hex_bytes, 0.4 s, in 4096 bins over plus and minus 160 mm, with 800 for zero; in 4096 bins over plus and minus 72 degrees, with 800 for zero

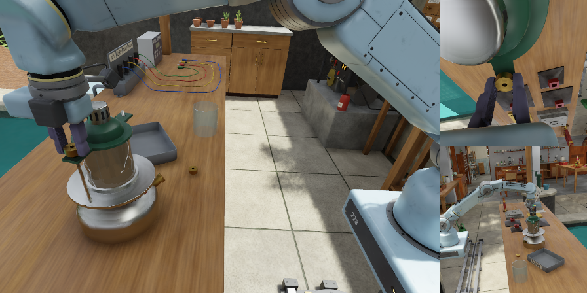R -211 226 326, -1 100 0, 99 1 -13, 23. Base. Camera 460, 3 55 84, 100 -5 0

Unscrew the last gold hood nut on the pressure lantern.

81F7F98007F67F7717CE2800800800
